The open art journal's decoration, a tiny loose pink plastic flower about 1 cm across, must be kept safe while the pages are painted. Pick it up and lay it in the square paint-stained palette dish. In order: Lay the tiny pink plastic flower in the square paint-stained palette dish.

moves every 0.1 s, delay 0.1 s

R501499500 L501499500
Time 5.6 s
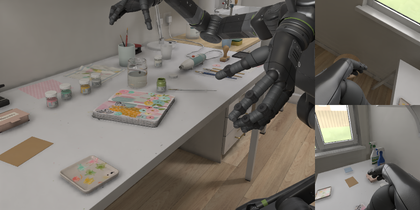C524 R484542504494567426405473483096t515488623i521606624m504606625r487607622l472604602e563562581 L535550373423562512493473596096t515512623i521394624m504394625r487393622l472396602e603539328

Lm500502500
Li498500500m500519499r500511501l500502501
Li496500500m500544485r500542494l502524507
Li495500500m502555462r502563467l506554496
Lm502540457r503550448l507561468
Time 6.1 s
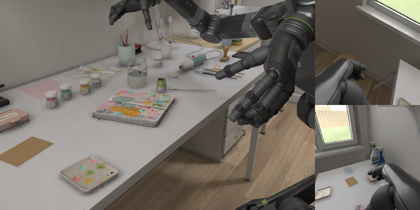C524 R484542504494567426405473483096t515488623i521606624m504606625r487607622l472604602e563562581 L535550373423562512493473596080t515512623i517394624m504440609r488438613l474424609e603539328

Li498500500m502517470l505538455
Lm501504487l501511465
Lm500501494l500500486
Li500501500m500500495r500499495l500499494
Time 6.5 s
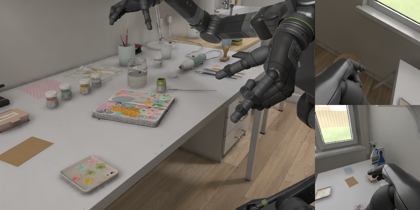C524 R484542504494567426405473483096t515488623i521606624m504606625r487607622l472604602e563562581 L535550373423562512493473596072t515512623i515395624m506457578r490460570l478462563e603539328

L500500501499501500500t500494501i500506501
L497500504497504500500t500489501i500511501
L493501508495508500500t500488501i500514498r500500499
L490502511492511500500t500490499i500514492
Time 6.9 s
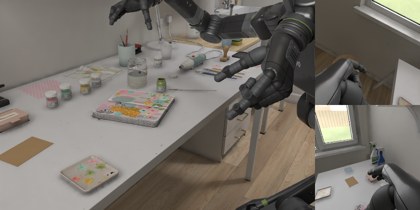C524 R484542504494567426405473483096t515488623i521606624m504606625r487607622l472604602e563562581 L533550375424563514499477597055t515502624i516407625m506456574r490459566l478461560e602539328

L488503514490513501500t500490493i500513484
L486503517489514501500t500487486i501511486
L485503518489515500500t500489484i501510491
L485503519488516500500t501490489i501511498
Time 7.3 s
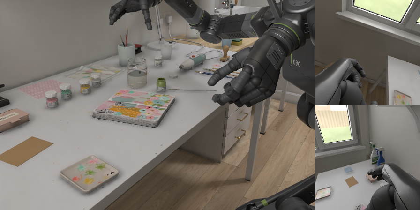C524 R484542504494567426405473483096t515488623i521606624m504606625r487607622l472604602e563562581 L527552382427566519518492598031t516486612i516424608m506456574r490460566l478461560e598540330

L486503519488516501500t501489495i500506500
L486503520489516501500t501490498i500505500
L485503520489516500500t500495499i500501499e491499504
L485503521488516500500t500500499i501505498m500500499r500500499l500499499
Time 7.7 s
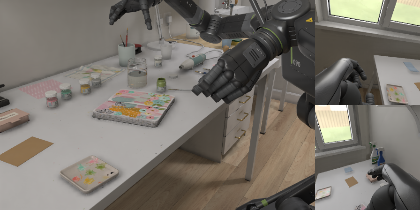C524 R484542504494567426405473483096t515488623i521606624m504606625r487607622l472604602e563562581 L521554390432569524540507591017t517475606i517431608m506456574r490460566l478461560e593541331

L486503521488516501500t500504500i500503500m500500501r500501500
L486505522489516501500t501498500m500500501
L486505522489516501500l501500501
L486504523489516500500t500496500
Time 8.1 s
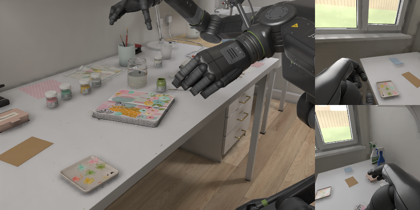C524 R484542504494567426405473483096t515488623i521606624m504606625r487607622l472604602e563562581 L514556399438573527560522577015t517475606i517434608m506457575r490460566l479461559e588542334

L487504524489516500500t500497499i501504498m500500499r500499499l501500500e487499508
L487504525488516501500t500493497i501509496m500500497r500500497l500500497e487497508
L487505525488516501500t500499500i500501500m500500499r500499500l500501500e486498509
L487506526489516501500i499496501m500500501r500500501l500500501e486499510
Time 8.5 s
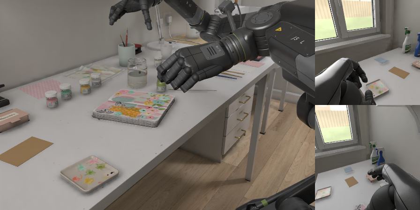C524 R484542504494566426405473483096t515488623i521606624m504606625r487607622l472604602e563562581 L509559410444578527575534556007t517470605i518439606m506457572r490460564l479461558e583541337

L487507527489516500500i499495502
L487506528489516500500
L488507529489516501500
L489508530489515501500
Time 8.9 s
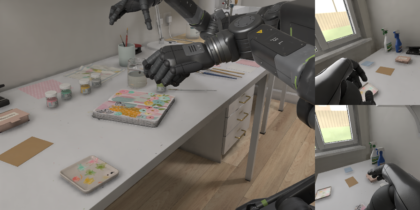C524 R484542504494566426405473483096t515488623i521606624m504606625r487607622l472604602e563562581 L503562422451583526586541531012t517472606i517434608m506457574r490460566l479461560e576541342

L489510532488516500500e481496517
L488511533488516500500e481495518
L489513534489516500500e480496521
L490515535489515500500e479498523
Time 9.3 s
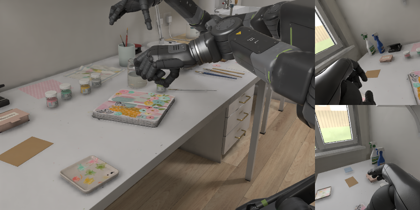C524 R484542504494566426405473483096t515488623i521606624m504606625r487607622l472604602e563562581 L498568435456587522590544504012t517472606i517434608m506457574r490460566l479461560e568539350

L490516535489514497500e479495525
L491515533489513493500
L492517531489512490500
L493518529489510488500
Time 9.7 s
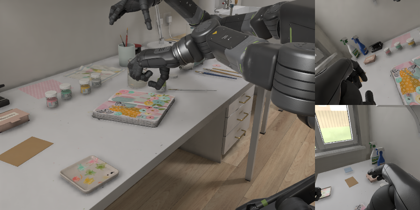C524 R484542504494566426405473483096t515488623i521606624m504606625r487607622l472604602e563562581 L494575449468594515592534480012t517472606i517434608m506457574r490460566l479461560e559536362

L493522527490507486500
L493526527491504484500
L494531525493502484500e483502541
L495533521494501487500
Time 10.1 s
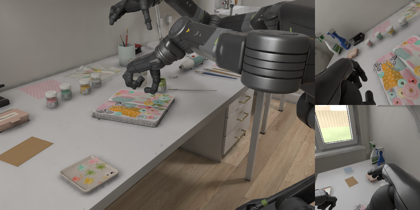C524 R484542504494567426405473483096t515488623i521606624m504606625r487607622l472604602e563562581 L491587460491600504595510470012t517472606i517434608m506457574r490460566l479461560e551535378

L497530514496500491500
L499524508
L499513503500500499500
L500505501
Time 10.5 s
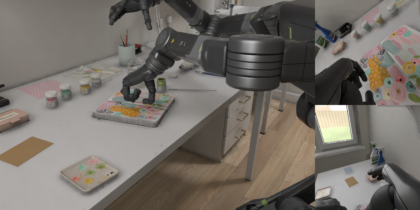C524 R484542504494567426405473483096t515488623i521606624m504606625r487607622l472604602e563561581 L490597465500600500595500469012t517472606i517434608m506457574r490460566l479461560e548540385

hold
hold
hold
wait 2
L502498498
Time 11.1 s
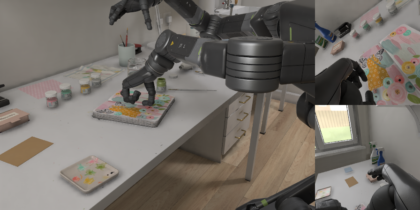C524 R484542504494566426405473483096t515488623i521606624m504606625r487607622l472604602e563561581 L490598465500600500595500469012t517472606i517434608m506457574r490460566l479461560e548540386

hold
hold
L501498499
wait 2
L501502499
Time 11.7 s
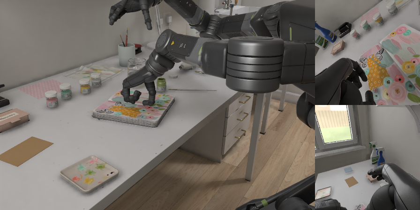C524 R484542504494566426405473483096t515488623i521606624m504606625r487607622l472604602e563561581 L490597465500600500595500469012t517472606i517434608m506457574r490460566l479461560e548540385

L501507499
L501513498
L501516499
L501515499
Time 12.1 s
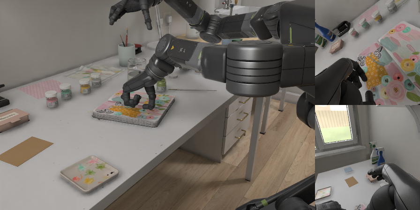C524 R484542504494566426405473483096t515488623i521606624m504606625r487607622l472604602e563561581 L490602464500600500595500469012t517472606i517434608m506457574r490460566l479461560e548543385

L502511499500500500500e499504503
L502507499
L501504500
L501503500
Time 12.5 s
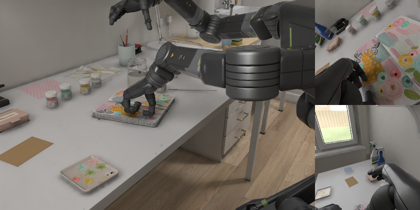C524 R484542504494566426405473483096t515488623i521606624m504606625r487607622l472604602e563562581 L491606464500600500595500469012t517472606i517434608m506457574r490460566l479461560e548544386

L501501499
Li500499500
hold
Li500499501
Lt500497500i500502501
Lt500495501i500504501
Lt500496500
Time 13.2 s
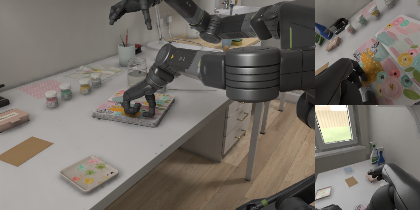C524 R484542504494566426405473483096t515488623i521606624m504606625r487607622l472604602e563562581 L490607464500600500595500469010t517471606i518435607m506457574r490460566l479461560e548545386

Lt500497500i500505500
Li500505500
Lt500498500
Lt500498500i500504500
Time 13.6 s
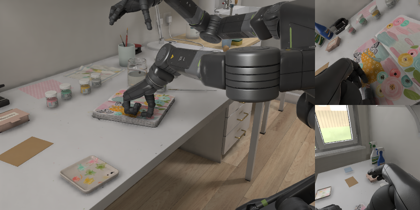C524 R484542504494566426405473483096t515488623i521606624m504606625r487607622l472604602e563562581 L490607464500600500595500469003t517467606i518440607m506457574r490460566l479461560e548545386

Lt500497500i500504500
Li500504501
Lt500501499i500501499
Lt501500498i501502498m500500498r500499498l500500498
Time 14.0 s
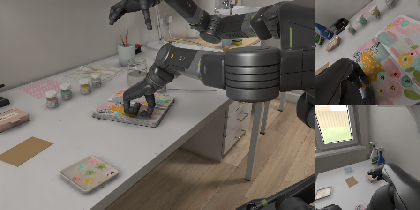C524 R484542504494566426405473483096t515488623i521606624m504606625r487607622l472604602e563562581 L490606464500600500595500469000t517465607i518443608m506457574r490460566l479461560e548544386

Lt501498499i501503499m500500497r500500497
Li500502500m500500497l500500497
L501498500m500500497r500500497
L501497500m500500497l500499498
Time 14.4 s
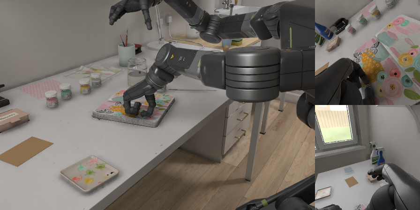C524 R484542504494566426405473483096t515488623i521606624m504606625r487607622l472604602e563562581 L490607464500600500595500469001t518465606i519443608m506457571r490460563l479461557e548545386

L501494499
L501491499
L501489499
L501489500
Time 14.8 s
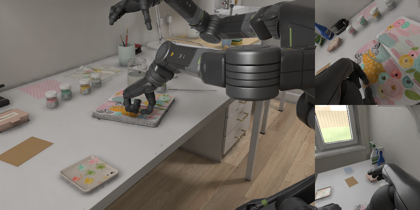C524 R484542504494566426405473483096t515488623i521606624m504606625r487607622l472604602e563562581 L490604464500600500595500469000t518465606i518443608m506457568r490460561l479460556e548543385

L501488500
L501488500t500498499i501503499r499499499l500500499
L501492499
hold
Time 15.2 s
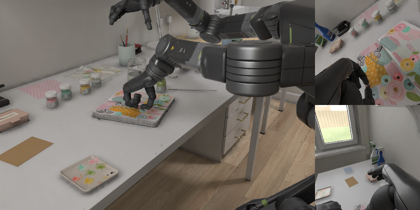C524 R484542504494566426405473483096t515488623i521606624m504606625r487607622l472604602e563562581 L490600464500600500595500469000t518465606i519443608m506457568r490459561l478459555e548541385

hold
L501498498
L499494494
L497489487501499502500
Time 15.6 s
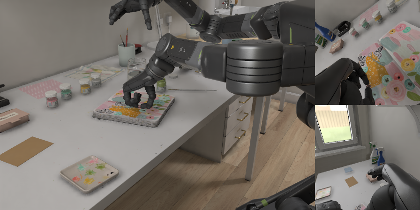C524 R484542504494566426405473483096t515488623i521606624m504606625r487607622l472604602e563562581 L490599464500600500595500469000t518465606i519443608m506457568r490459561l478460555e549541384

L494489476502498506500
L491491467504497511500e511499468
L490494461505496515500e514503463
L490496459505495517500
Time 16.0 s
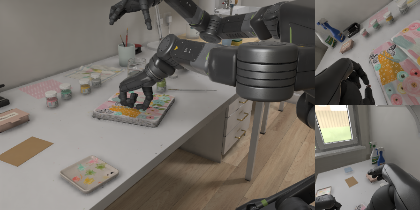C524 R484542504494566425405473483096t515488623i521606624m504606625r487607622l472604602e563562581 L486596452486599504595515474000t518465606i519443608m506457568r490459561l478460555e553540373

L490498458505494518500
L488499457504493517500
L486500452502492512500
L483501450501491504500e515503480
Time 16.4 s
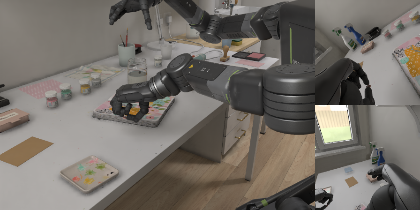C524 R484542504494566426405473483096t515488623i521606624m504606625r487607622l472604602e563562581 L480595434464593507592537484000t518465606i519444608m506457568r490459561l478460555e561548359

L481502450499490494500e508490489
L482504454498491487500e501483497
L483505458498493483500
L484506460498494481500
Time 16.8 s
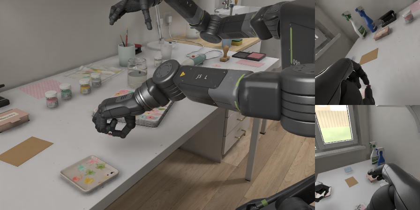C524 R484542504494566426405473483096t515488623i521606624m504606625r487607622l472604602e563562581 L473598414478597501597522495000t518465606i519444608m506457568r490459561l478460555e563543356

L485508463499495482500
L487512464500496485500
L490515470500498491500
L493515479500499495500
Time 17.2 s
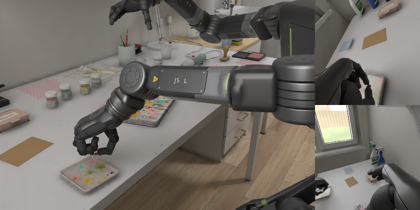C524 R484542504494566426405473483096t515488623i521606624m504606625r487607622l472604602e563562581 L468603400499600500600501500000t518465606i519444608m506457568r490459561l478460555e560542359

L496514487
L498511493
L500510496
L501507498
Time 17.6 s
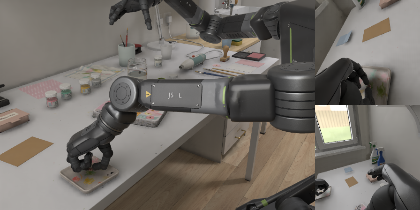C524 R484542504494566426405473483096t515488623i521606624m504606625r487607622l472604602e563562581 L466609396501600500600499501000t518465606i519444608m506457568r490459561l478460555e560545360

hold
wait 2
Lt500499500
L501498499i500501500
L501494499t500501500i500499500e499495501
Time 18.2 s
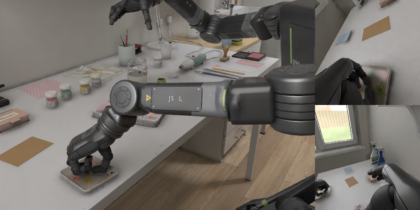C524 R484542504494566426405473483096t515488623i521606624m504606625r487607622l472604602e563562581 L466609396501600500600499501000t518466607i519444608m506457568r490459561l478460555e560546360

L502489500t500502500i500498500e500492500
L503481500500500503500t500503500i500497500
L506475499500500505500i499496500m500500503r500500502l500500502
L510472499499500510500t500507500i499492500m500500504l501501503
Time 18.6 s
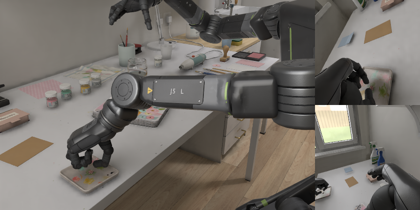C524 R484542504494566425405473483096t515488623i521606624m504606625r487607622l472604602e563562581 L467603396497600500600503501005t517468606i519441608m506457569r490459561l478460555e562542357

L514471500499500514500t499508499i498489499m500500504
L519472501499500517500t499507500m500500503r500500502l501501503
L523471501499500519500r500500502l500500502
L529473502500500516500i500499500r500500502
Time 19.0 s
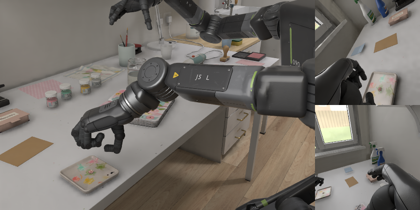C524 R484542504494566425405473483096t515488623i521606624m504606625r487607622l472604602e563562581 L473591396474596497597526501018t517476606i517430607m506457574r490459564l479461559e571539347

L531476502500500512500l500500501e524498479
L526482501500501507500r500501501e517495486
L518489500
L510496500
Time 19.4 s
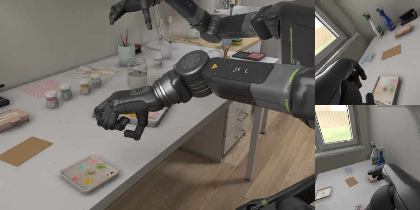C524 R484542504494567426405473483096t515488623i521606624m504606625r487607622l472604602e563562581 L483583397463593498593537500018t517476606i517430607m506457574r490460566l478461560e579538340

hold
hold
hold
hold
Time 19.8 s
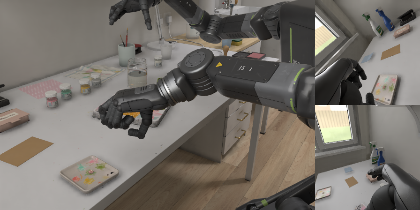C524 R484542504494566426405473483096t515488623i521606624m504606625r487607622l472604602e563562581 L484583397463593498593537500018t517476606i517430607m506457574r490460566l478461560e579538340

hold
hold
hold
hold
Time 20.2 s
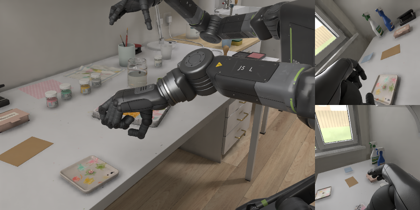C524 R484542504494566426405473483096t515488623i521606624m504606625r487607622l472604602e563562581 L484583397463593498593537500018t517476606i517430607m506457574r490460566l478461560e579538340

hold
hold
hold
hold
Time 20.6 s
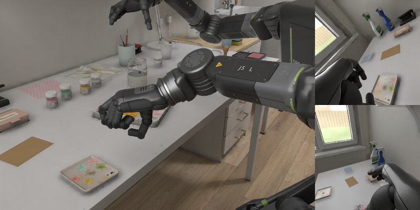C524 R484542504494566426405473483096t515488623i521606624m504606625r487607622l472604602e563562581 L484583397463593498593537500018t517476606i517430607m506457574r490460566l478461560e579538340

done
